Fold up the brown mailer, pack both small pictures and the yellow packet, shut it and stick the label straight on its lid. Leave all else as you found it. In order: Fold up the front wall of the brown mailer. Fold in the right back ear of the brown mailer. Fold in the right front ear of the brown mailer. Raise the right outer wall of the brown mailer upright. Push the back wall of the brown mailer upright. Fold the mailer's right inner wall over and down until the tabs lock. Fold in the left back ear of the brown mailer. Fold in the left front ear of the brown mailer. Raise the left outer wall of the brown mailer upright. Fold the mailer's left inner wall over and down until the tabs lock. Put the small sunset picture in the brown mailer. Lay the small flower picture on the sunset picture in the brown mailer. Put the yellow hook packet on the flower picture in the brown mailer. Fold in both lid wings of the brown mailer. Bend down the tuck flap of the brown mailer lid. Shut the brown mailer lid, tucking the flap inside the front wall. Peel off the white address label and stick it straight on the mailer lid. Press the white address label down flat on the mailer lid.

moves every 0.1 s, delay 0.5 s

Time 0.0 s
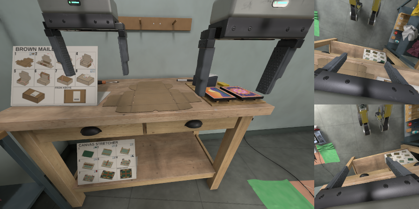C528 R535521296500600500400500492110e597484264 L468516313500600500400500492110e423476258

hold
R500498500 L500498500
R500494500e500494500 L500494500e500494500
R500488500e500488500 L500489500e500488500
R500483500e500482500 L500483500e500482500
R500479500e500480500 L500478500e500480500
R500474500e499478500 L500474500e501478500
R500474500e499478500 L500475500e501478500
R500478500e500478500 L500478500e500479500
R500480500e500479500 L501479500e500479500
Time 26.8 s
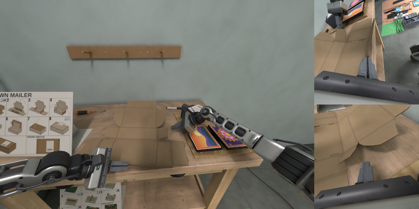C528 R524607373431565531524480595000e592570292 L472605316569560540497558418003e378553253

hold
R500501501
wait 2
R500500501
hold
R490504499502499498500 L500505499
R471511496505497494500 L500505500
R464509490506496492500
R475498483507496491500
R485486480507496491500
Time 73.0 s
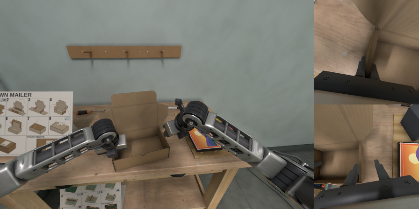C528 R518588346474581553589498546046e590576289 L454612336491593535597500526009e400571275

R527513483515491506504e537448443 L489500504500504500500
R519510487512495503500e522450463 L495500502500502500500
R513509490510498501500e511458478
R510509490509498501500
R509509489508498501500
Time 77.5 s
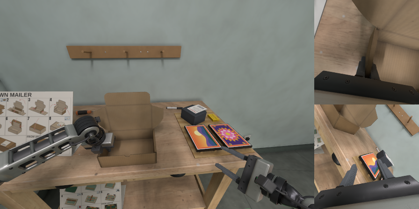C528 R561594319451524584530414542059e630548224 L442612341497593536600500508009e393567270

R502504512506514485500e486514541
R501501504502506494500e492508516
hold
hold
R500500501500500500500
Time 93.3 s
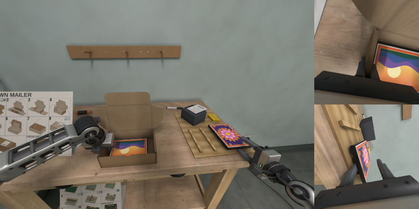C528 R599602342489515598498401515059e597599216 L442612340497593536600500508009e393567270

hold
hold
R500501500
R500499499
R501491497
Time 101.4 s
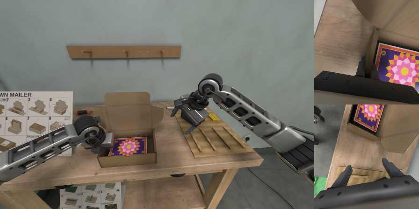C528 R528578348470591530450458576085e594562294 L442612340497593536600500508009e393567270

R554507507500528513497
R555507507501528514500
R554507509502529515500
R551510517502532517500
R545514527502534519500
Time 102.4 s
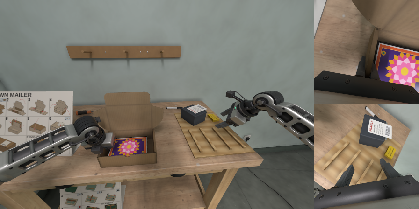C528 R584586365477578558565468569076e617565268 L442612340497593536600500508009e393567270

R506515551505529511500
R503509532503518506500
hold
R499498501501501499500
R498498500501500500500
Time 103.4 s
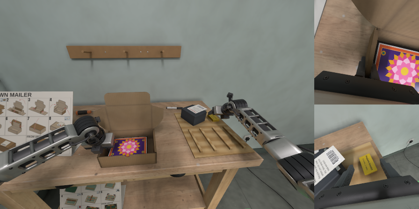C528 R598600401506567574600500491076e595572289 L442612340497593536600500508009e393567270

R501521511
R500513507
hold
hold
R500500499500500500497
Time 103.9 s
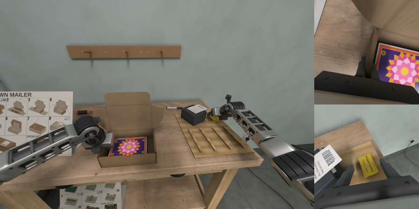C528 R598605404506567574600500492076e592572291 L442612340497593536600500508009e393567270

hold
R501500500500500500497
hold
R500499500500500500497
hold
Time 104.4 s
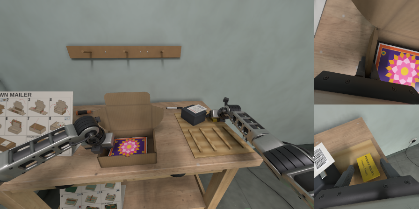C528 R599609407506567574600500492076e588570294 L442612340497593536600500508009e393567270

R500500500500500500497
hold
R500500500500500500497
hold
R500500500500500500497
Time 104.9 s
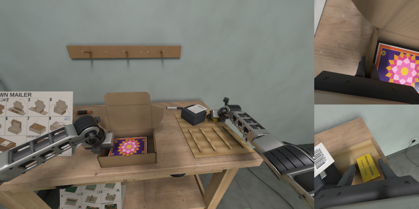C528 R599609407506567574600500492067e588570294 L442612340497593536600500508009e393567270

hold
R500500500500500500497
hold
R500500500500500500497
hold
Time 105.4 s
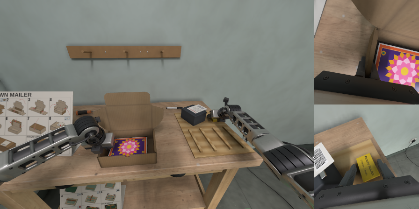C528 R599609407506567574600500492058e588570294 L442612340497593536600500508009e393567270

R500500500500500500497
hold
R500500499500500500497
hold
R500500500500500500497
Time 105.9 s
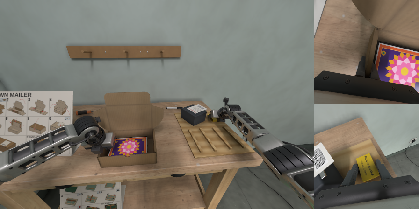C528 R599609407506567574600500492052e588570294 L442612340497593536600500508009e393567270

hold
R500499500500500500497
hold
R500498499
R500489498500500500497
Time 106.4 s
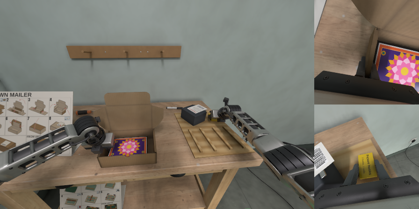C528 R599609407506567574600500492045e588570294 L442612340497593536600500508009e393567270

R500479497
R500474497
R498474494
R492480480499497500500e517509484
R484487463497493501500e525517472
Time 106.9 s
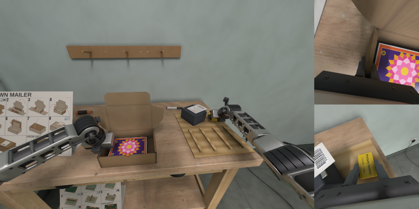C528 R598609406506567574600500492044e588570294 L442612340497593536600500508009e393567270

R478490454497491501500
R473490453497490500500
R467490455497489500500
R464489457496489500500
R461489459496489500500
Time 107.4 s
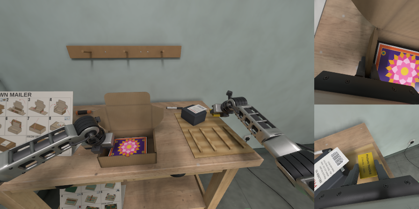C528 R596597400504568573600500494044e594571290 L442612340497593536600500508009e393567270

R458489462497488500500
R454490466498487501500
R451492470498486502500
R447495475498485503500
R445497479499484504500
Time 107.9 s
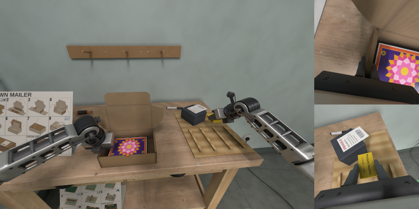C528 R580591376491572569599500513044e607576275 L442612340497593536600500508009e393567270

R444498481500483505500
R444498483501483506500
R446497484502483507500
R448496484503482508500
R450494484503482508500e482512506
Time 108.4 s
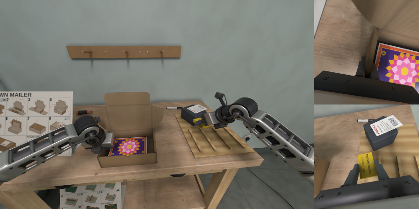C528 R554587360473574562593503537044e608577272 L442612340497593536600500508009e393567270

R451494483504483508500
R451495482505483507500
R451496481505483505500
R449499484505485503500
R447505486504486500500
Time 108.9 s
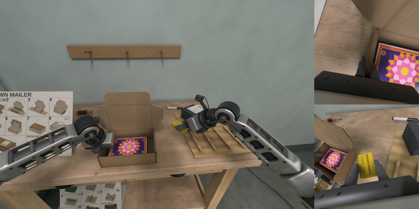C528 R526585351447567552576511564044e601581277 L442612340497593536600500508009e393567270

R447511492504489496500
R449517498503493493500
R451521502502495491500
R453522503501496490500
R469515502501498493500
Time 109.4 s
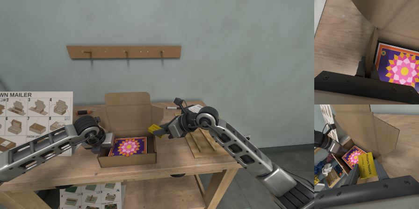C528 R499584342427557538552511585044e589587281 L442612340497593536600500508009e393567270

R488506501
hold
hold
R501500500
hold
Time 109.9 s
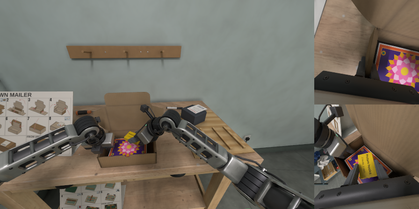C528 R472593341432566531542501591044e569586291 L442612340497593536600500508009e393567270

hold
R501500500
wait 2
R500500500
hold
R499504500
R497513500
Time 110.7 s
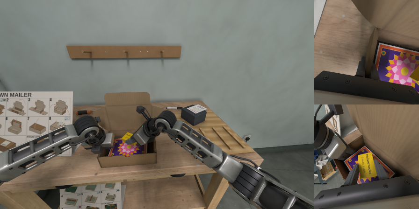C528 R471594342433567532542500591044e566586291 L442612340497593536600500508009e393567270

R496520499
R496523499
R496520500500500500520
R498511500
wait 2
R502495499
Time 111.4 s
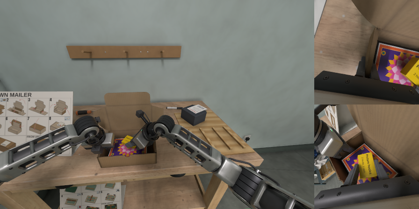C528 R470600342433567532542500591044e566588290 L442612340497593536600500508009e393567270

R508482496e504497502
R512470494e507494504
R514465494
R512471495
R506484497
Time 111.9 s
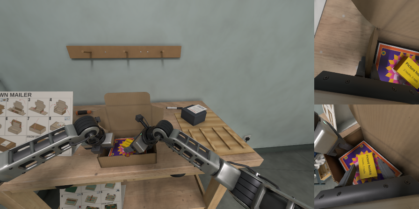C528 R469604342433567531542500591064e565590289 L442612340497593536600500508009e393567270

hold
hold
hold
hold
hold
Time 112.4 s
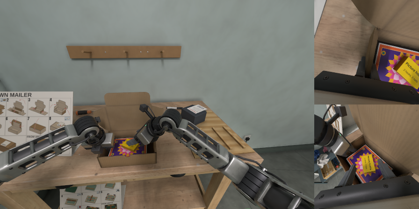C528 R475590339433567532543500590064e569586291 L442612340497593536600500508009e393567270

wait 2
R516491501495495491497 L500499500500500500513
R532482503490490483493 L500496499
R543474505490487480500 L501480495
R546472504493485481496 L501464490
R548468504499483483500 L501454491
R547467507503483484495 L499454496500503501508
R546470514504485483500e517452510 L491463504499516505500
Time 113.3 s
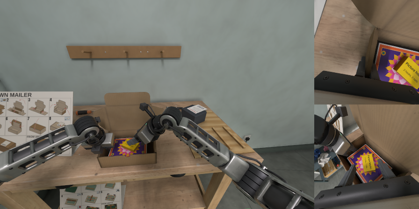C528 R477589339435571528540501592061e569583293 L442612340497593536600500508009e393567270

R543474521504489481496e514443509 L483474509498530509505
R530481529500494481500e495443510 L483479508496534510500
R514488534495498481500e471448511 L487478504493531509500e498490502
R502493534495499483500e456455509 L488480503492527509505e502484507
R492493528498496487500e454464504 L485483504492523507500
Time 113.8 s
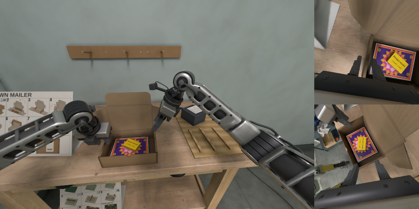C528 R501573342458590507513498599048e575562303 L442594337497593536600500507030e391561272

R485493523500494491500e450473501 L483483504493521506500
R482494521500493493500 L481485505493520505504
R487497514500495496500 L475485512493523504500
R494500506501497498500 L469485521492528504500
R499501502 L477482527491533503500
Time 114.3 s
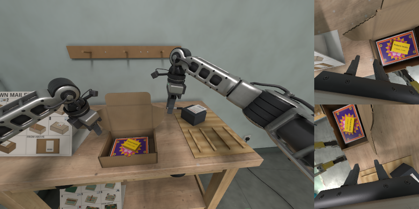C528 R514564357489599501501499600044e568534308 L435581340500596528588514454040e390552273

Re500501500 L493479530491535503500e531470528
L513476527492534502500e541466532
L528475521493530503500e547466530
L526484512495519503500e535476518
L512493505e516491507
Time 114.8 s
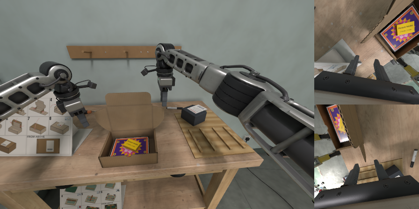C528 R509561365500600500491500600044e547525307 L423573346501599515559512420044e392544277

L501500501500501500500e503499502
L499501500
hold
hold
hold
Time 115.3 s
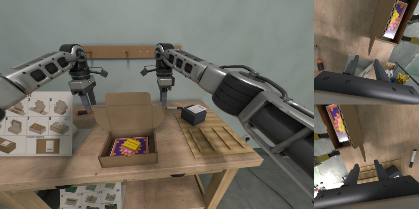C528 R508561365500600500491500600044e546525307 L428562358500600500510500400044e411529291

R495509498500501500494 L507509500500500500494
R489517496500501500488 L514518499500500500488
R487522496 L518522498
R488520496 L516519498
R492513497 L510512499
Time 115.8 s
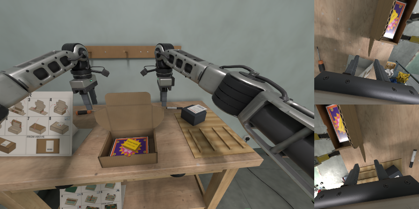C528 R508561365500600500491500600044e547525307 L429561358500600500509500400044e412528291

hold
hold
R501500500500500500468 L500500500500501500468
hold
R500500500
